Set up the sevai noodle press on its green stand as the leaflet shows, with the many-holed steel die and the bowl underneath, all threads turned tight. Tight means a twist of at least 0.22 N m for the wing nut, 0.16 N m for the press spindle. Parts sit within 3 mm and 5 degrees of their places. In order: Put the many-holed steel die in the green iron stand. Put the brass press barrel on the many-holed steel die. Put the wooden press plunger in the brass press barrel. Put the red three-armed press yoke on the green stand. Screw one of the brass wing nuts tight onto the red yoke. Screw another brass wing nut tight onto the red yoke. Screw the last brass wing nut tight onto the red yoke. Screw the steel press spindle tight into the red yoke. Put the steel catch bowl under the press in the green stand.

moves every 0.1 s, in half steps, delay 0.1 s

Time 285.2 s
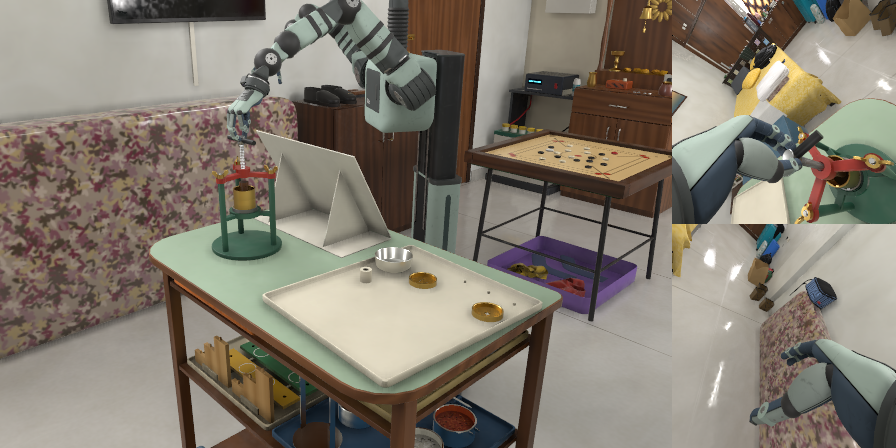C521 R437570792500600500400500494074t513496605i520583605m505583605r492534555e502525844 L436580620499600499559501581010t513472605i520451605m505447605r491464547e505505682

L508456494t499477490i499506497
Lt502487494i499505498m500502500
L502496498
Lt500508504i501498502m501495505r500502509
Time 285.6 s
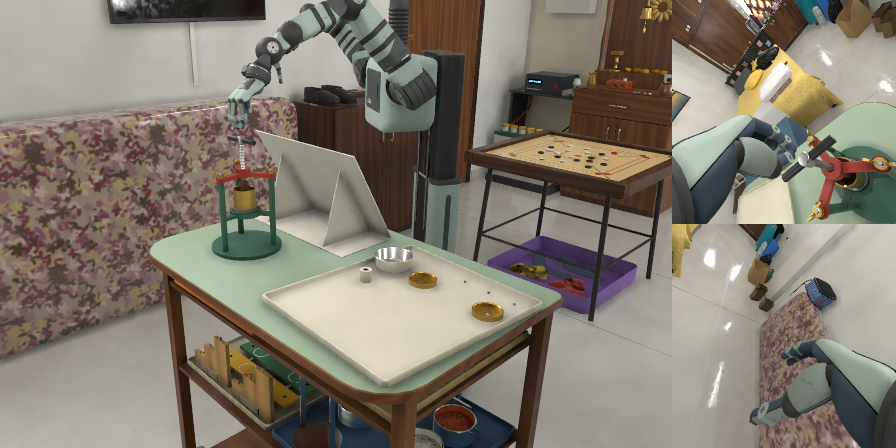C521 R438569792499600500400499494074t513496605i520583605m505583605r492534555e502525844 L438574619498600498559502581000t513459601i519454604m505456601r491464547e507502682

Lt500505504i501500502m501498504
Lt499503503i501502501m501500503
L504498500i500505500m500504500r500500502
Lt500505500i500499500m500499500
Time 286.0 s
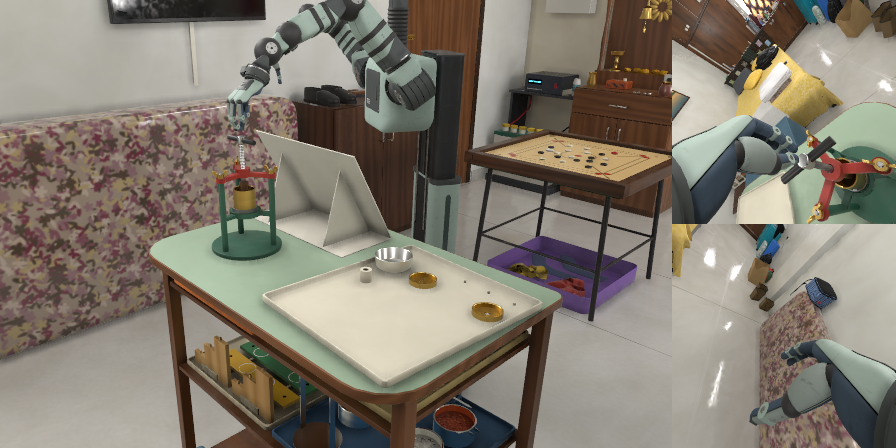C521 R437569792500600500400500494074t513496605i520583605m505583605r492534555e502525844 L437574619499600498559502581000t513464605i520454606m506454606r491466556e507503682

L502500498502502498500t500509500i500494500m500494500
L500500496504506498500t500512500i500490500m500490500
L500500496502506498500t500512500i500489500m500489500
L502500496500506500500t500512500i500488500m500489500
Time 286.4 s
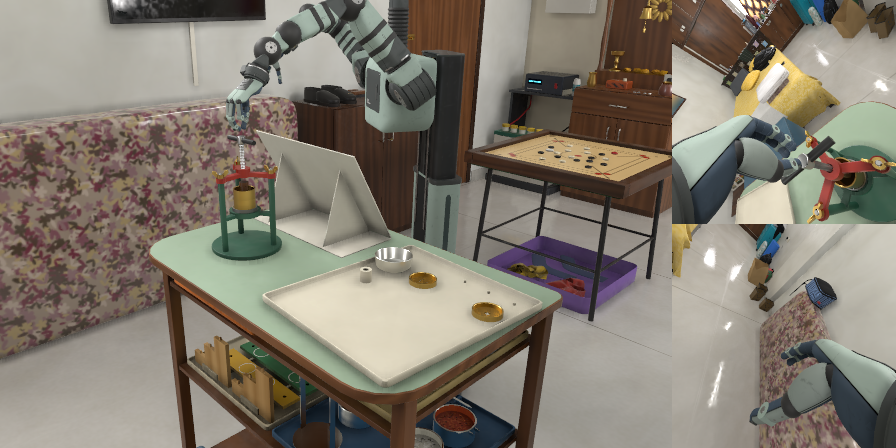C521 R437569792500600500400500494074t513496605i520583605m505583605r492534555e502525844 L437574619500600500561500579013t512473605i520448606m505447605r491466556e507503681

L502500498500506500500t500512500i500488500m500489500
L502498498502506500500t500512500i500489500m500489500
L500500498500506500500t500512500i500489500m500489500
L500502496500506502500t500512500i500489500m500489500
